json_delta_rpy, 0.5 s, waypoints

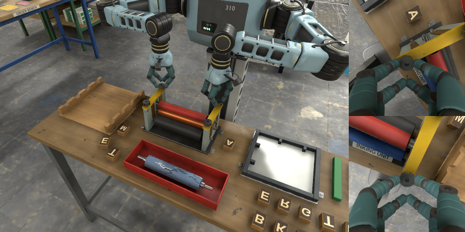R 383 -122 963, 0 0 -100, 41 -91 0, 19, tips 18 -17 131, 19 19 131, -19 5 127, -19 -6 127. L 387 98 963, 0 0 -100, 88 -47 0, 19, tips 19 17 131, 19 -18 131, -19 -6 127, -19 5 126. Base. Camera 1025 273 1469, -65 -35 -67, -46 89 -1

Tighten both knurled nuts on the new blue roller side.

{"right": {"position": {"x": 4.4, "y": 21.0, "z": 0.2}, "rotation": {"roll": -0.2, "pitch": 0.1, "yaw": -71.8}, "grip": 0.04, "thumb": {"thumb_x": 0.3, "thumb_y": 17.0, "thumb_z": -6.8}, "index": {"index_x": 0.0, "index_y": -24.5, "index_z": -10.9}, "middle": {"middle_x": 0.0, "middle_y": -10.3, "middle_z": -5.8}, "ring": {"ring_x": 0.0, "ring_y": 10.6, "ring_z": -5.7}}, "left": {"position": {"x": -9.6, "y": 19.7, "z": 0.3}, "rotation": {"roll": -0.1, "pitch": 0.0, "yaw": -71.5}, "grip": 0.04, "thumb": {"thumb_x": -0.2, "thumb_y": -17.1, "thumb_z": -6.9}, "index": {"index_x": 0.0, "index_y": 24.7, "index_z": -11.1}, "middle": {"middle_x": 0.0, "middle_y": 11.8, "middle_z": -6.2}, "ring": {"ring_x": 0.0, "ring_y": -10.9, "ring_z": -6.1}}, "base": {"forward": 0.0, "left": -0.1, "turn_left": 0.0}}
